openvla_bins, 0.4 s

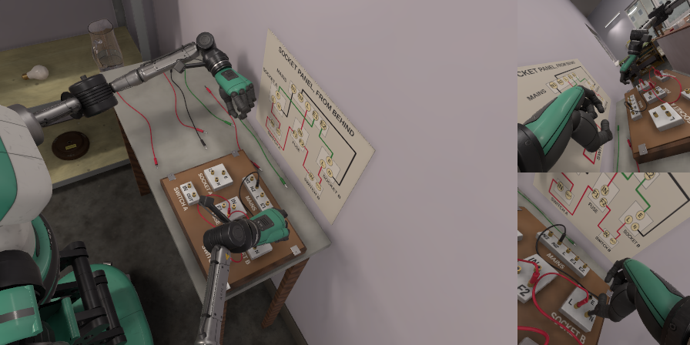R 25 150 898, 10 49 87, 78 -58 24, 12, tips 17 29 105, 17 70 108, 6 44 75, -10 40 66, -21 39 59. L -52 -144 998, 24 87 43, -54 -25 80, 6, tips 17 -32 107, 18 -62 108, 6 -43 74, -10 -40 66, -22 -39 60. Base. Camera 900, 10 -57 -82

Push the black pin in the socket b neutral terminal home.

129 122 121 128 128 128 136 127 114 130 127 134 134 128 128 128 128 128 128 128 128 128 123 126 146 130 89 100 15 128 128 128 128 128 128 128 128 128 128 128 128 128 128 128 128 128 128
